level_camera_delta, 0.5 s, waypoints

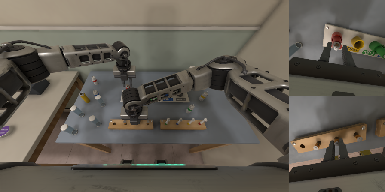R -41 478 181, 0 100 0, 100 0 -1, 13. L -100 428 392, -1 100 1, 100 1 0, 30. Base. Head 0 54. Camera 537, 0 81 58, 100 0 0

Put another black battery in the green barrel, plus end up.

R500478501500500500497 L499495501500500500504 B500500500
